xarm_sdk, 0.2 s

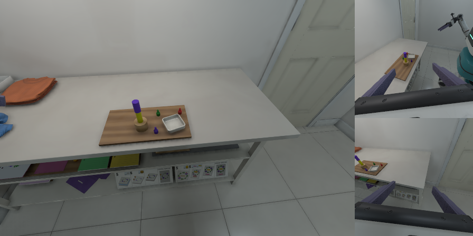R 404 -503 218, 73 37 -58, 32 -93 -18, 128. L 343 385 277, 43 -78 -46, -83 -53 14, 128. Camera 151 2 471, 71 2 -70, 3 -100 0
right.set_servo_cartesian([404.3, -502.6, 217.7, -162.4, -52.5, 5.1])
right.set_gripper_position(850)
left.set_servo_cartesian([343.3, 385.4, 276.6, 163.5, -61.6, -42.7])
left.set_gripper_position(850)

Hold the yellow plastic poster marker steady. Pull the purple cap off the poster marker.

right.set_gripper_position(584)
left.set_gripper_position(584)
